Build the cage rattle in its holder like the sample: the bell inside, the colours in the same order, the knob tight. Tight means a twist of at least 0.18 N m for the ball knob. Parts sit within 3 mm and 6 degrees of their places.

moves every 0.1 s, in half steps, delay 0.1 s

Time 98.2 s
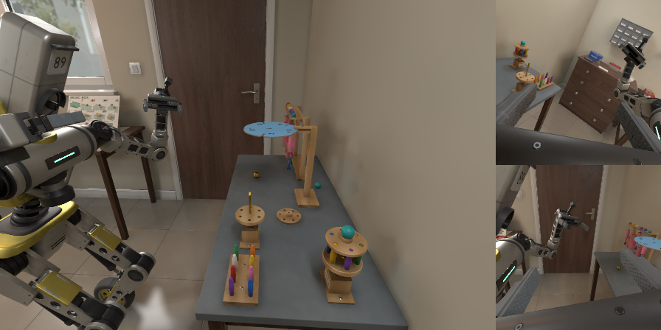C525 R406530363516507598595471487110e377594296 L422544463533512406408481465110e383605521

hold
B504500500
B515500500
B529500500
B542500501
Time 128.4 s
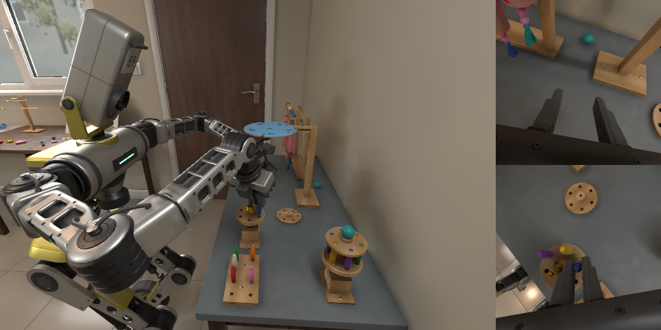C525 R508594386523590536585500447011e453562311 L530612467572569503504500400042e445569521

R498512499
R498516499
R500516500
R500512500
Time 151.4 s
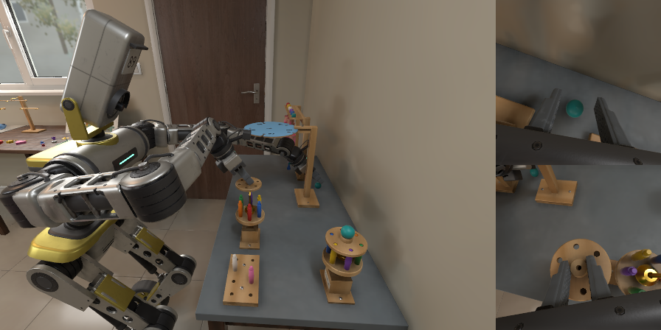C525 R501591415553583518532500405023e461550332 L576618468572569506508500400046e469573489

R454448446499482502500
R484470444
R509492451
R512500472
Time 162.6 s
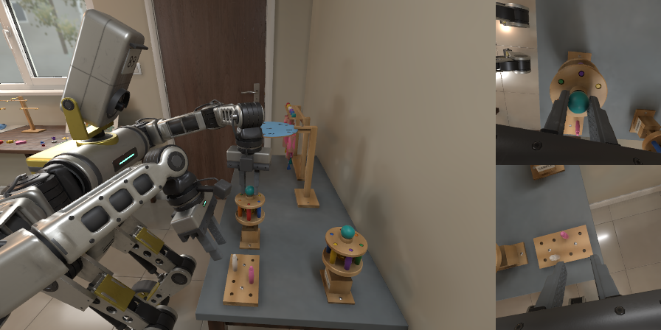C525 R485594343540592497491500400034e425558285 L501587390500600500596500471026e471547454

L500500500500610500500
L500500500500608500500
L500500500500608500500
L500500500500610500500
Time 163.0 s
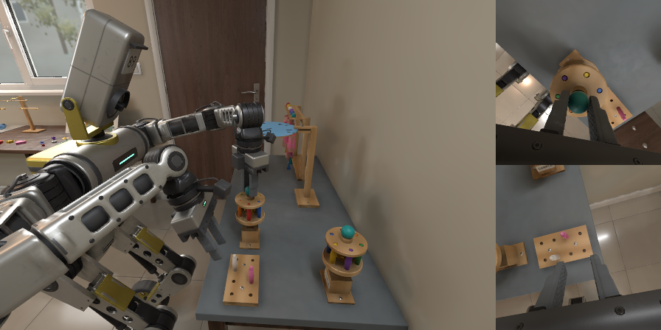C525 R485594343540592497491500400034e425558285 L501587390500600500544500410026e472548454

L500500500500610500500
L500500500500610500500
L500500500500608500500
L500500500500608500500
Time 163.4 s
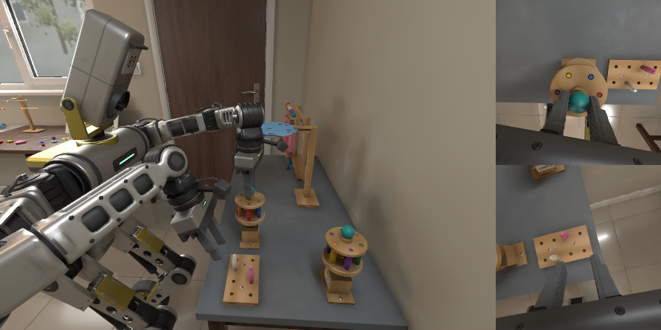C525 R485594343540592497491500400034e425558285 L501587390500600500464500407026e472549454

L500502500500610500500
L500500500500610500500e498490503
L500500500500610500500
L500502500500608500500
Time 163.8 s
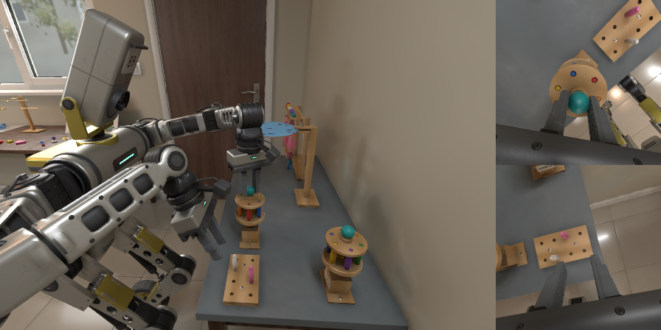C525 R485594343540592497491500400034e425557285 L501587390500600500412500453026e472549454

L500502500500608500500
L500502500500610500500
L500502500500610500500
L500502500500610500500
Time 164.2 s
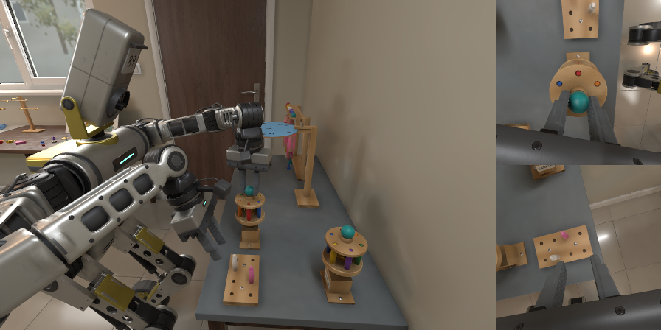C525 R485594343540592497491500400034e424557285 L501587390500600500405500532026e472550454

L500502500500610500500
L500502500500608500500e498488499
L500502500500608500500
L500502500500610500500
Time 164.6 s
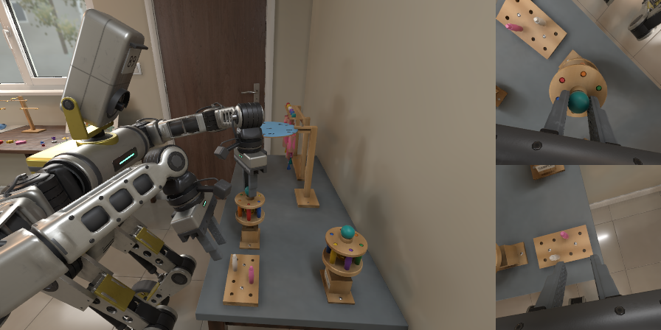C525 R485594343540592497491500400034e424558285 L501587390500600500459500591026e472549454

L500502500502610501500
L500502500502608501500
L500502500500608500500
L499502502500610500500
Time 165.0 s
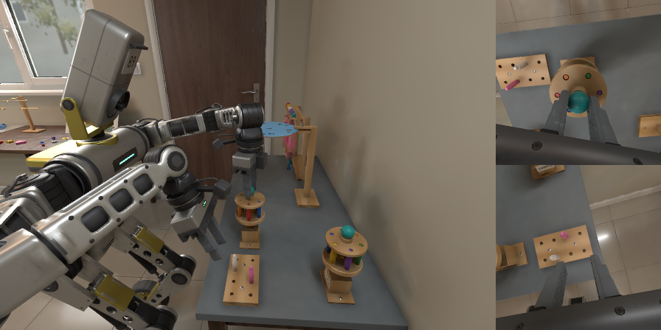C525 R485594343540592497491500400034e424558285 L501587390500600500539500592026e472550454

L500502500500586500500
L500502500502542501500
hold
hold
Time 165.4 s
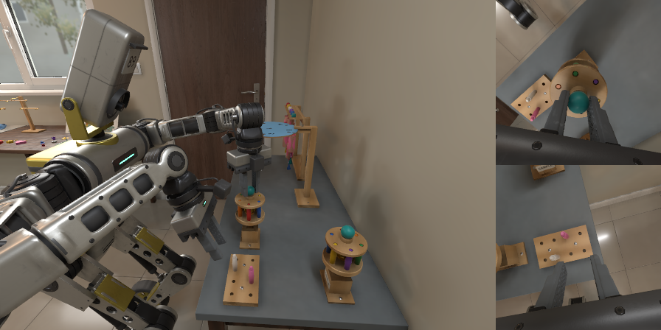C525 R485594343540592497491500400034e425558285 L501587390500600500584500555026e472551453

L499502502500498500510
L499502502500498500509
hold
L500500500500500500500
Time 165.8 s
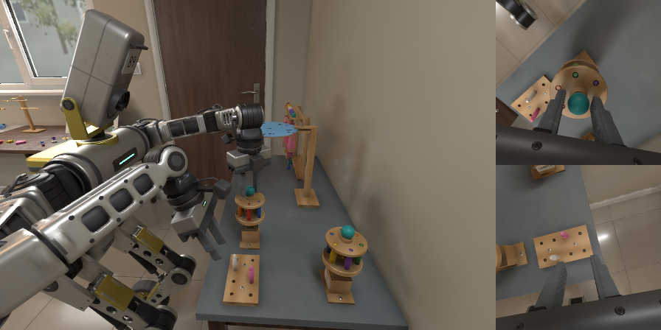C525 R485594343540592497491500400034e425558285 L501588390500600500584500555035e472551454

L500500500500492500500
L500500500500454500500
L502498501500412500500
L503498499500392500500
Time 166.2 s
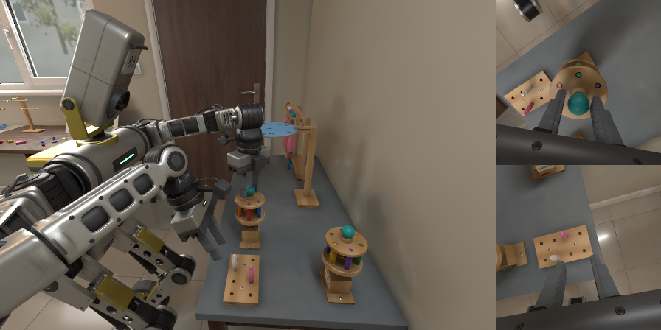C525 R485594343540592497491500400034e425558285 L501588390500600500569500573035e472551454

L500500500500390500500
L498500499500390500500
L500500500500388500500
L500500500500388500500e497488505
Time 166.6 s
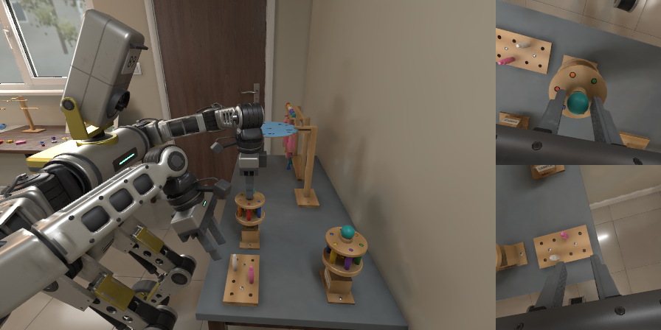C525 R485594343540592497491500400034e425558285 L501587390500600500493500600035e472550454

L500500500500390500500
L500500500500390500500
L501500498500388500500
L500500500500388500500
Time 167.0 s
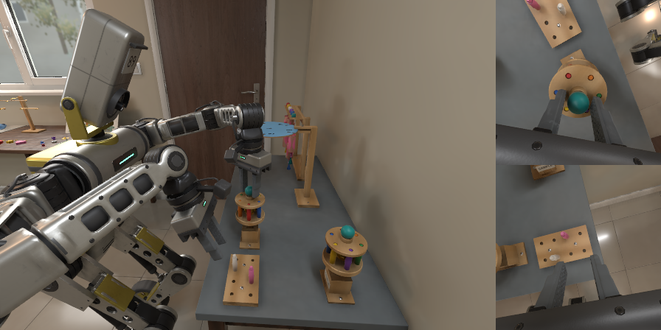C525 R485594343540592497491500400034e425557285 L501588390500600500421500562035e471547454

L500500500500390500500
L500500500500390500500
L500500500500388500500
L500500500500388500500
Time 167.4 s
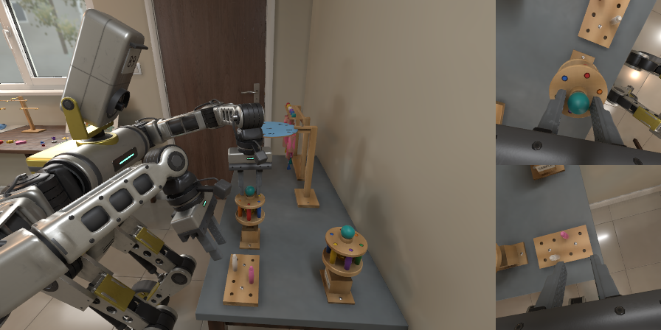C525 R485594343540592497491500400034e425557285 L501588390500600500401500483035e471546454

L500500500500390500500
L500500500500390500500
L500500500500388500500
L500500500501388498500
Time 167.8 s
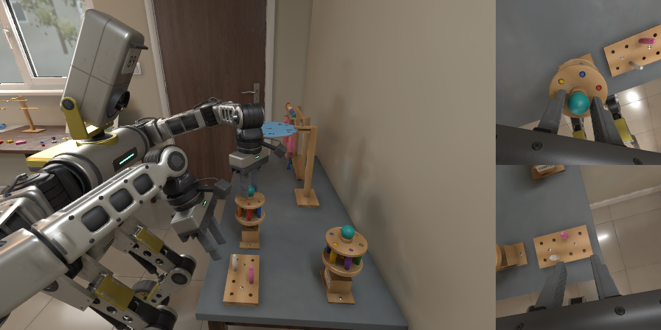C525 R485594343540592497491500400034e424557285 L501588390500600500446500416035e471544454

L500500500501390498500
L500500500500390500500e493482500
L500500500499388502500
L500498500500388500500
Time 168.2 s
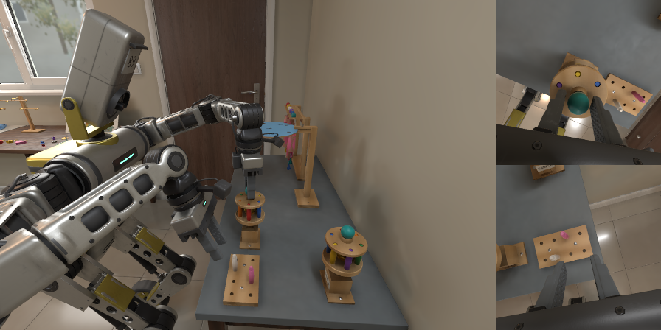C525 R485594343540592497491500400034e424558285 L501588390500600500527500404035e470542454

L500500500500390500500
L500500500500390500500
L500500500500390500500
L500500500500388500500
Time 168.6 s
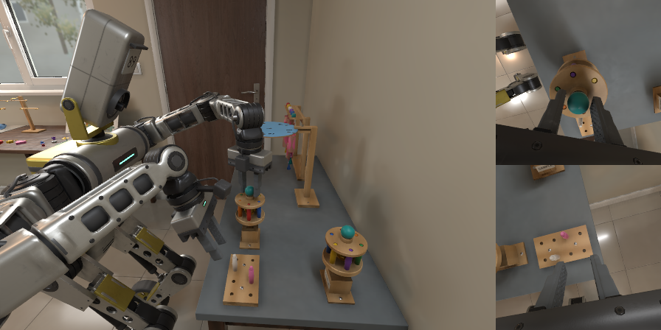C525 R485594343540592497491500400034e425558285 L501588390500600500589500455035e469539454

L500500500500396500500
L500500500500436500500
L500500500500478500500
hold
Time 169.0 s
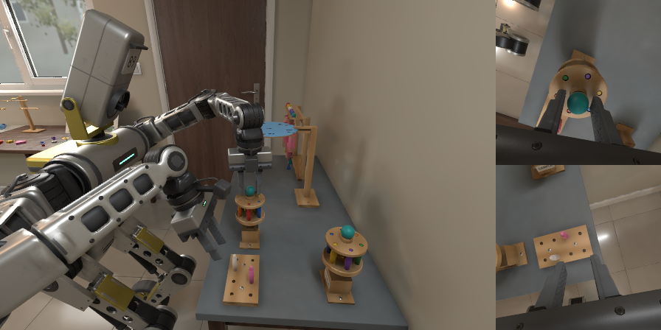C525 R485594343540592497491500400034e425558285 L501588390500600500599500513035e468536454

L500500500500500500500
hold
L500500500500500500465
hold
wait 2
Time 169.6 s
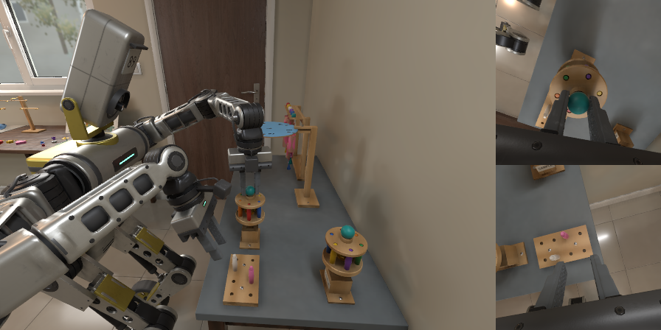C525 R485594343540592497491500400034e425558285 L501588390500600500599500514026e467536454

L500500500500508500500
L500500500500546500500
L500500500500586500500
L500500500500606500500
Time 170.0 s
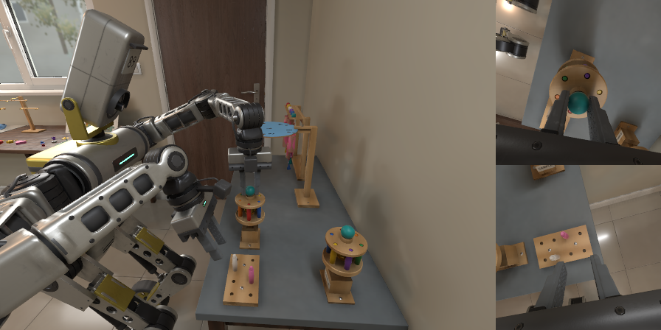C525 R485594343540592497491500400034e425558285 L501588390500600500600500507026e468537454

L500500500500610500500
L500500500500610500500
L500500500500610500500
L500500500500610500500
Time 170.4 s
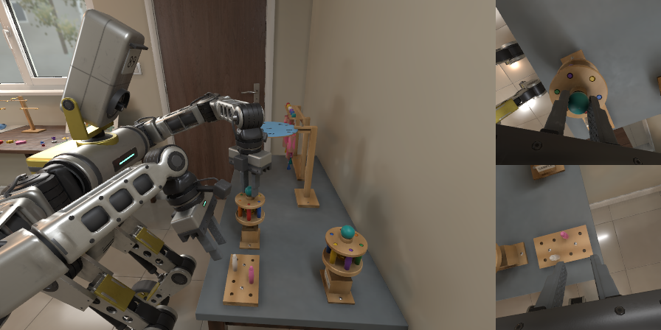C525 R485594343540592497491500400034e425558285 L501588390500600500569500427026e469540454

L500500500500610500500
L500500500500610500500
L500500500500610500500
L500500500500610500500
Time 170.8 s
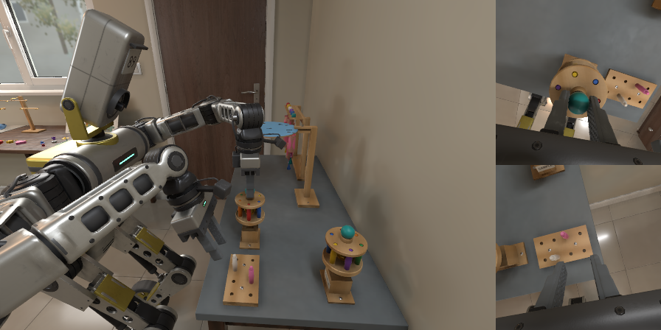C525 R485594343540592497491500400034e425558285 L501588390500600500493500400026e470543455

L500500500500610500500
L500500500500610500500
L500500500500610500500
L500500500500610500500
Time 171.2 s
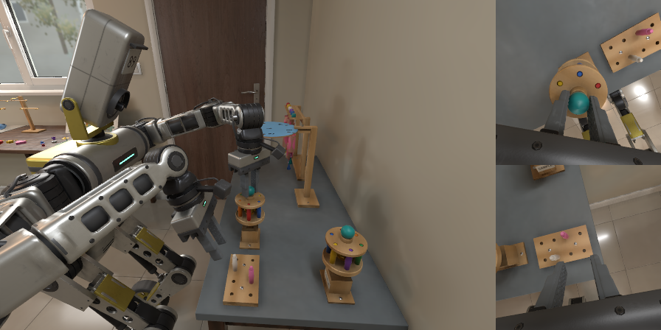C525 R485594343540592497491500400034e425558285 L501588390500600500422500438026e471545454

L500500500500610500500
L500500500500610500500
L500500500500610500500
L500500500500610500500
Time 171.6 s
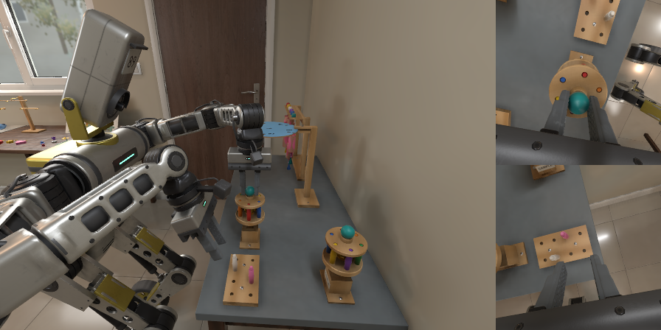C525 R485594343540592497491500400034e425558285 L501588390499600500401500515026e471547454

L500500500500610500500
L500500500500610500500
L500500500500610500500
L500500500500610500500
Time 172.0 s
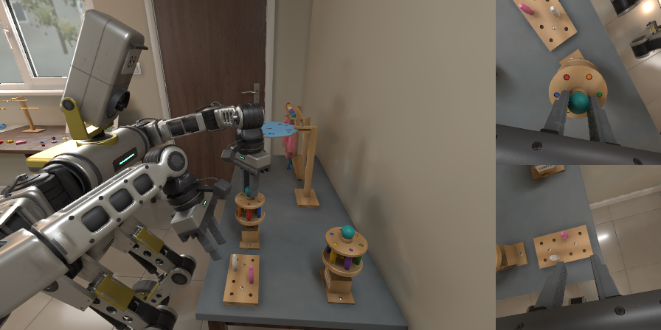C525 R485594343540592497491500400034e425558285 L501588390500600500444500583026e472549454

L500500500500610500500
L500500500500610500500
L500500500500610500500
L500500500500610500500
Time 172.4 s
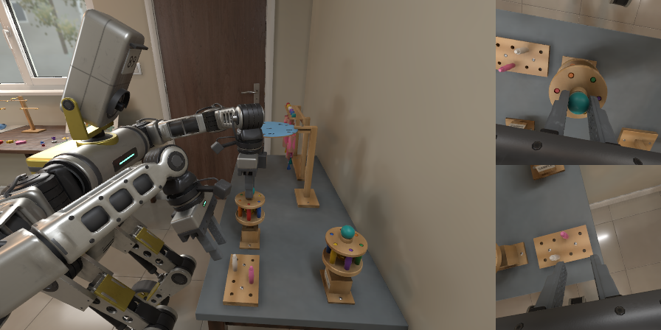C525 R485594343540592497491500400034e425558285 L501588390500600500513500599026e472550454

L500500500500602500500
L500500500500564500500
L500500500500524500500
hold
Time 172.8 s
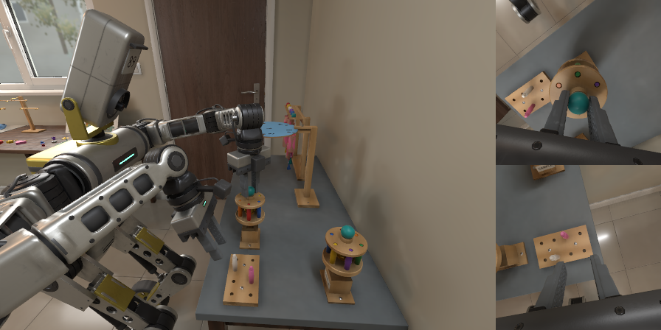C525 R485594343540592497491500400034e425558285 L501588390500600500579500561026e472551454

hold
L500500500500500500510
hold
hold
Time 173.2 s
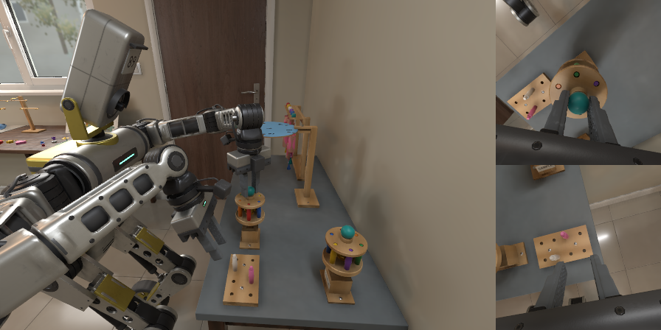C525 R485594343540592497491500400034e425558285 L501588390500600500580500560034e472551454

hold
L500500500500492500500
L500500500500454500500
L500500500500412500500
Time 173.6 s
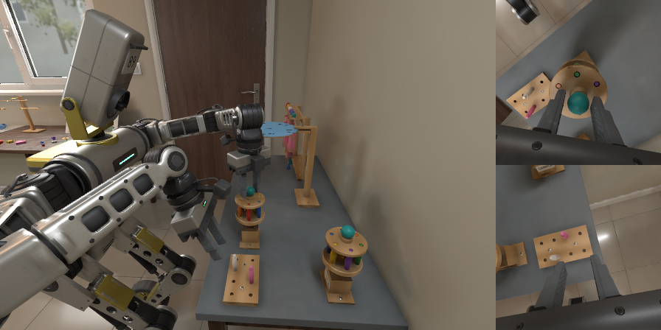C525 R485594343540592497491500400034e425558285 L501588390500600500576500565036e472551454

L500500500500394500500
L500500500500390500500
L500500500500390500500
L500500500498390499500
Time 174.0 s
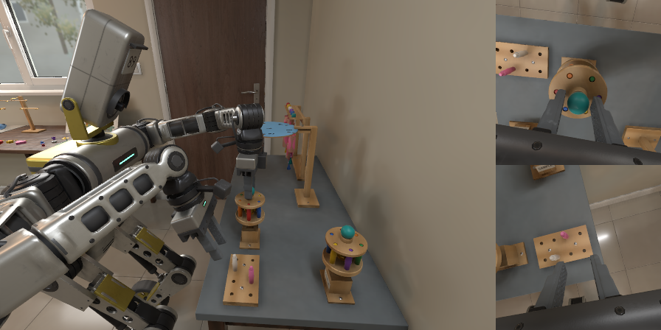C525 R485594343540592497491500400034e425558285 L501588390500600501508499600036e472550454

L500500500498390499500e497488508
L500500500500390500500
L500500500500390500500
L500500500500390500500
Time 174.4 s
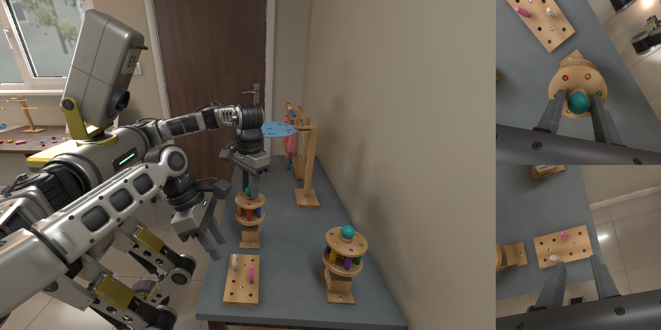C525 R485594343540592497491500400034e425558285 L501588390500600500432500573036e472548454

L500500500500392500500
L500500500500392500500
L500500500500390500500
L500500500500390500500
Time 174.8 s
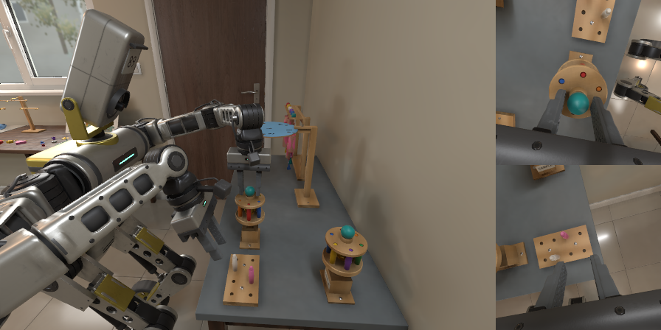C525 R485594343540592497491500400034e425558285 L501588390500600500400500501036e471547454

L500500500498390499500
L500498500498390499500
L502500501500390500500
L500500500500390500500
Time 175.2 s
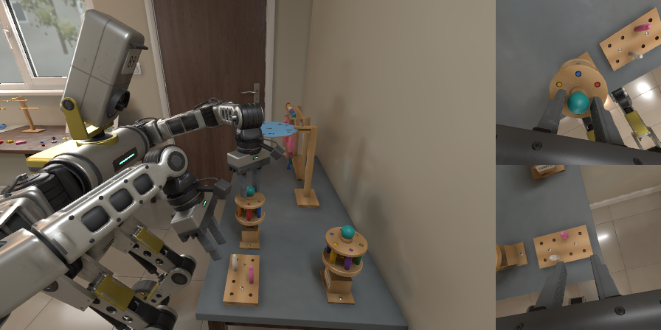C525 R485594343540592497491500400034e425558285 L501588390500600500425500434036e471545455

L498500499500390500500
L500500500500390500500
L500500500500390500500
L500500500500390500500
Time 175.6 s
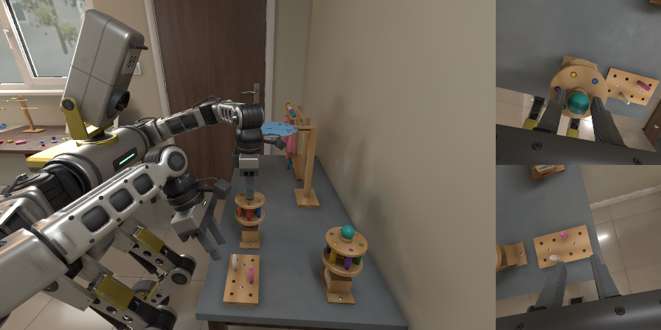C525 R485594343540592497491500400034e425558285 L501588390500600500508500400036e470543455

L500500500500390500500e494482498
L500500500500390500500
L500500500500392500500
L500500500500392500500
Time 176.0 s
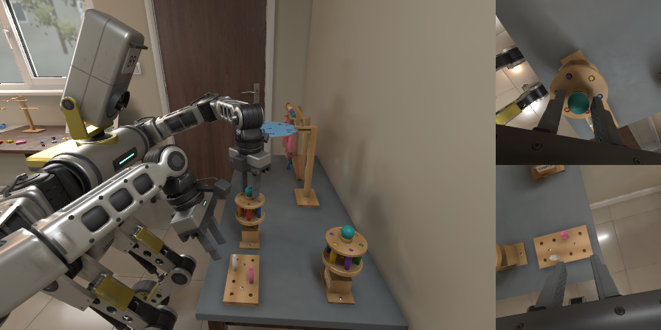C525 R485594343540592497491500400034e425557285 L501588390500600500579500438036e469540454

L500498500500390500500
L500500500500398500500
L500500500500436500500
L500500500500476500500
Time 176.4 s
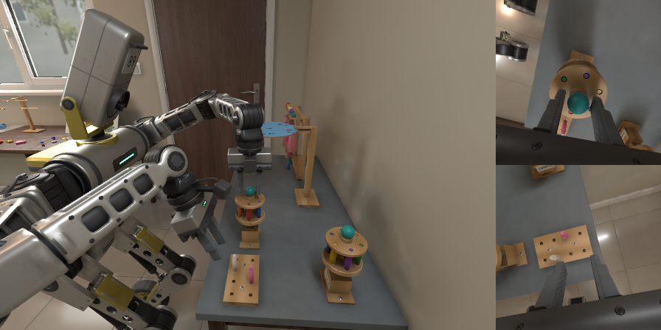C525 R485594343540592497491500400034e425557285 L501588390500600500600500509036e468537454

hold
hold
L500500500500502500465
hold
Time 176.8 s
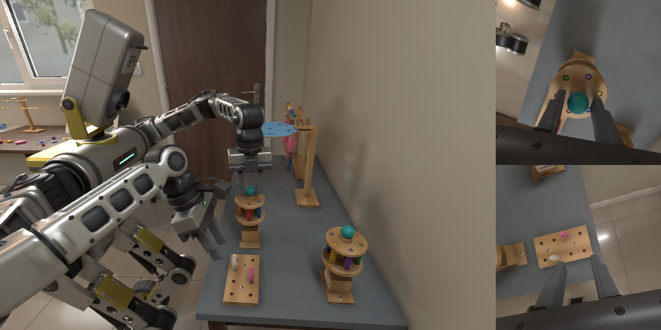C525 R485594343540592497491500400034e424557285 L501588390500600500599500514036e468537454

hold
hold
L500500500500508500500
L500500500500546500500
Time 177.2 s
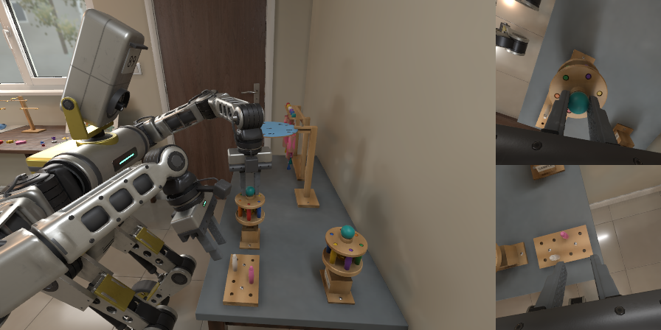C525 R485594343540592497491500400034e424557285 L501588390500600500599500512025e468537454

L500500500500586500500
L500500500500606500500
L500500500500610500500
L500500500500610500500
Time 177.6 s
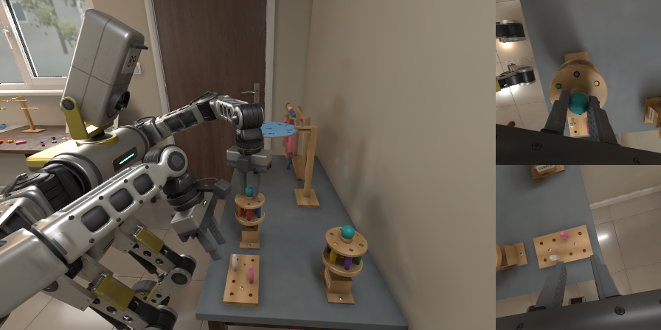C525 R485594343540592497491500400034e424557285 L501588390501600500587500451025e469539454

L500500500500610500500
L500500500502610501500
L500500500502610501500
L499500502500610500500
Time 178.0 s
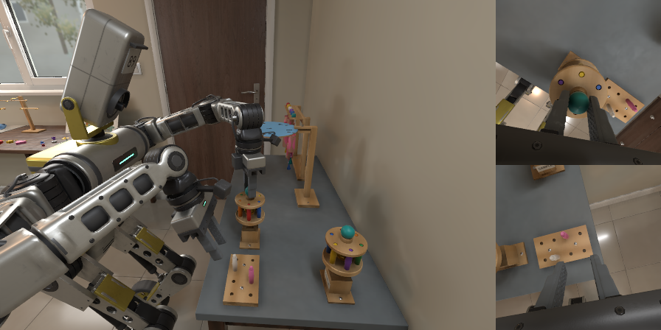C525 R485594343540592497491500400034e424557285 L501588390500600500523500403025e470542454

L499500502500610500500
L500500500502610501500
L500500500502610501500
L500500500500610500500
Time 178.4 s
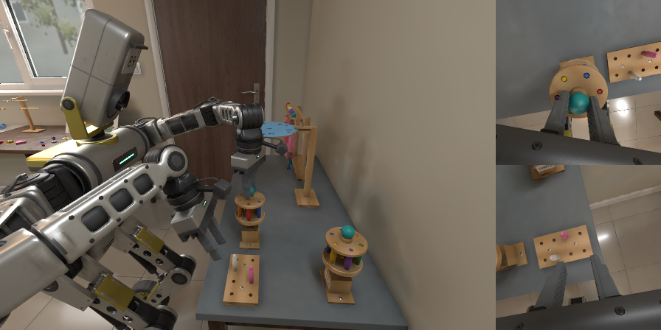C525 R485594343540592497491500400034e424557285 L501588390500600500453500412025e471544455

L500500500500610500500
L500500500500610500500
L500500500500610500500
L500500500500610500500
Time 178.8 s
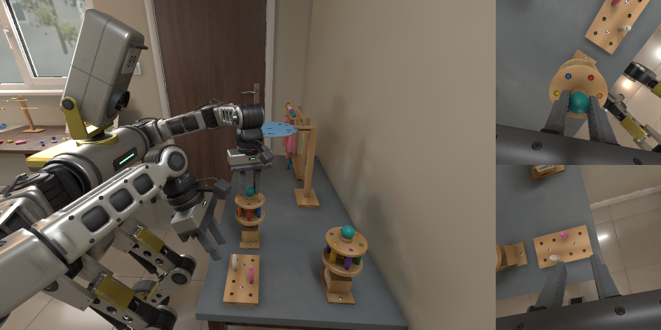C525 R485594343540592497491500400034e424557285 L501588390500600500401500485025e471546454

L500500500500610500500
L500500500500610500500
L500500500500612500500
L500500500500612500500
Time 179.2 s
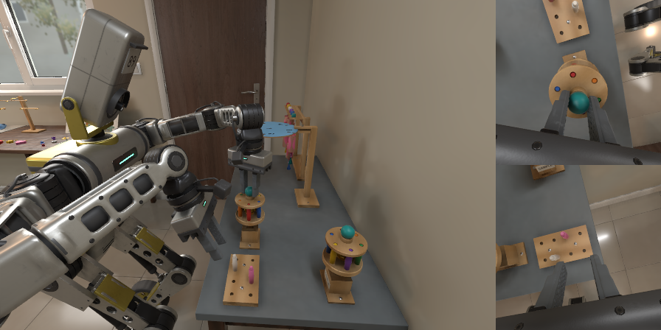C525 R485594343540592497491500400034e424557285 L501588390500600500422500562025e472548454

L500500500500610500500
L500500500500610500500
L500500500500610500500
L500500500500610500500
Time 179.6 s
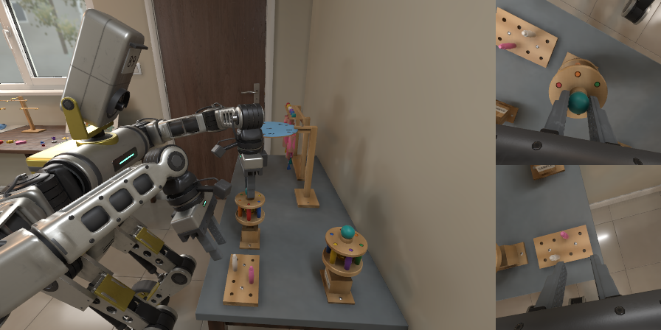C525 R485594343540592497491500400034e424557285 L501588390500600500494500600025e472549454

L500500500500610500500
L500500500500610500500
L500500500500602500500
L500500500500564500500
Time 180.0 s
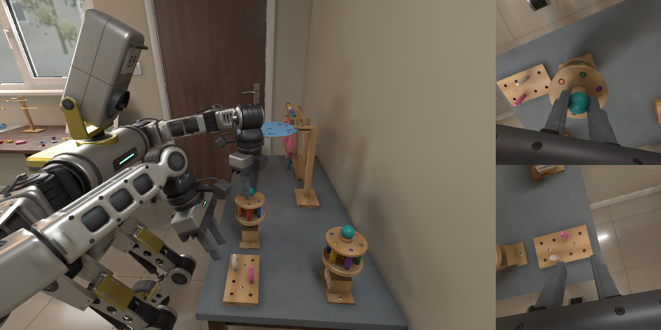C525 R485594343540592497491500400034e424557285 L501588390500600500561500579025e472551454

L500500500500524500500
hold
hold
L500500500500500500510
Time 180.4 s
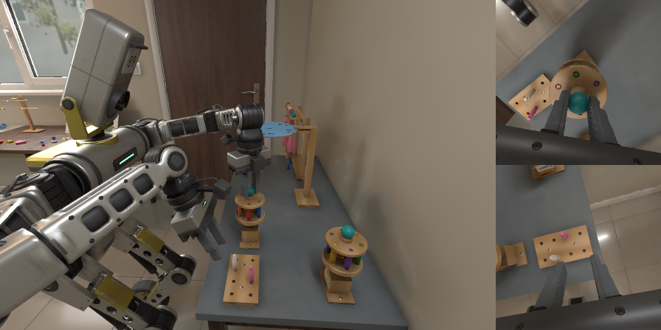C525 R485594343540592497491500400034e424557285 L501588390500600500581500558025e472551454

hold
hold
hold
L500500500500492500500
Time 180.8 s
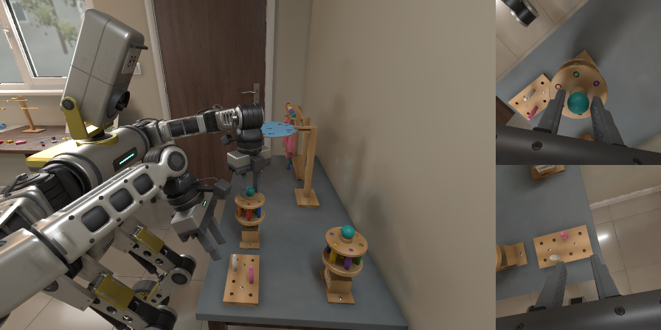C525 R485594343540592497491500400034e424557285 L501588390500600500581500558035e472551454

L500500500500454500500
L500500500500412500500
L500500500500394500500
L500500500500390500500
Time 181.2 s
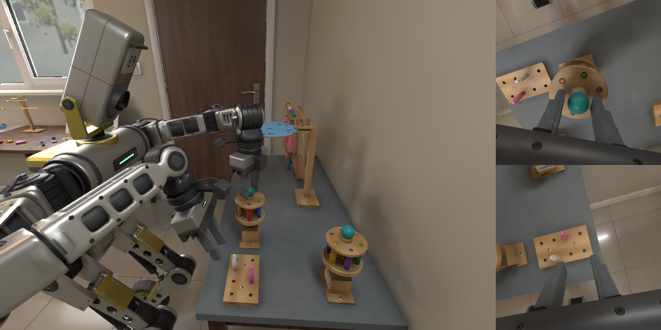C525 R485594343540592497491500400034e424557285 L501588390500600500549500587035e472551454

L500500500500390500500
L500500500500390500500
L500500500500390500500
L500500500500390500500e497488501
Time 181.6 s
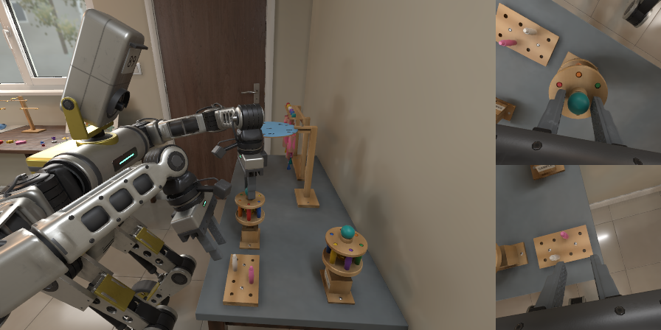C525 R485594343540592497491500400034e424557285 L501588390500600500469500595035e472550454

L500500500500390500500
L500500500500390500500
L500500500498390499500
L500500500498390499500
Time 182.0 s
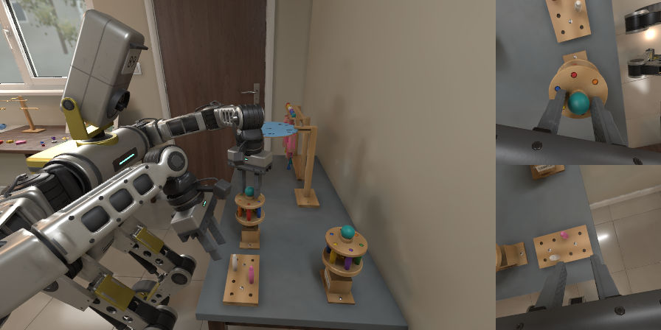C525 R485594343540592497491500400034e425558285 L501588390500600500409500541035e471548454

L499500502500390500500
L500500500500390500500
L500500500500390500500
L500500500500390500500
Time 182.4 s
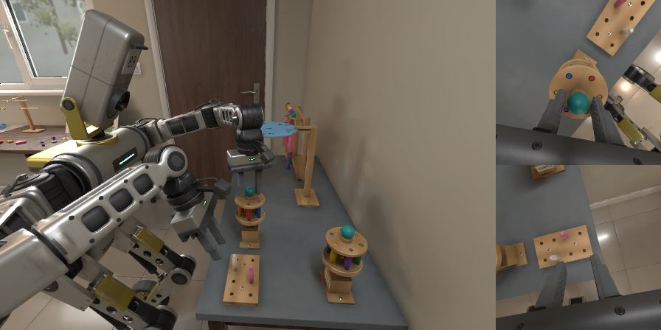C525 R485594343540592497491500400034e425558285 L501588390500600500408500461035e471546455

L500500500500390500500
L500500500500390500500
L500500500500390500500
L500500500500390500500
